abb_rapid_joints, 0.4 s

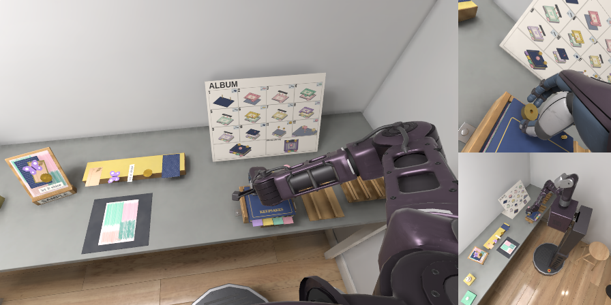R joints 64 47 -117 112 10 -66 112, 426 -176 931, 0 0 -100, 98 -20 0, 28, tips 13 19 104, 20 59 106, 6 59 105, -8 34 54, -18 33 49. Torso joints 864. Base. Camera 122 -20 1575, 57 -14 -81, -24 -97 0
MoveAbsJ [64.3,47.3,-116.8,111.5,10.2,-65.8,112.3], vmax, fine, tool0;
g_MoveTo 27.6;
Set_thumb [12.7,19.1,104.2];
Set_index [19.9,59.3,105.6];
Set_middle [5.7,59.1,105.5];
Set_ring [-8.0,33.7,54.3];
Set_little [-18.0,33.2,49.1];
Set_torso [863.7];
Set_base [0.0,0.0,0.0];

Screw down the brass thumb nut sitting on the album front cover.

MoveAbsJ [77.0,51.5,-131.8,102.7,3.4,-17.8,79.9], vmax, fine, tool0;
g_MoveTo 27.0;
Set_thumb [12.9,18.3,104.2];
Set_index [19.9,59.0,105.5];
Set_middle [5.7,59.2,105.5];
Set_ring [-8.0,33.8,54.5];
Set_little [-17.4,32.8,50.4];
